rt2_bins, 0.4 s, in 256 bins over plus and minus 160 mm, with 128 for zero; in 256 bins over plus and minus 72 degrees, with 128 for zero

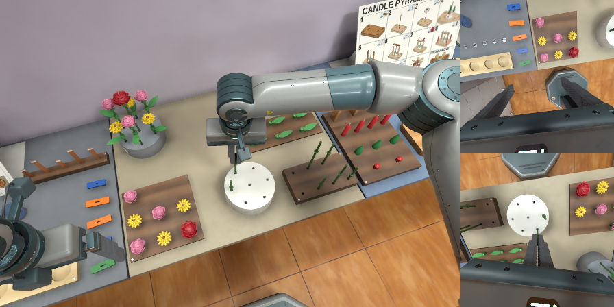R 621 -7 154, 5 -1 -100, 26 96 1, 5. L 442 354 244, 0 0 -100, 0 -100 0, 128. Base. Camera 298 90 793, 47 -12 -88, -29 -96 -2

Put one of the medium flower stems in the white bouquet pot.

0 128 128 120 128 128 128 255 128 128 128 128 128 128 0 128 128 128
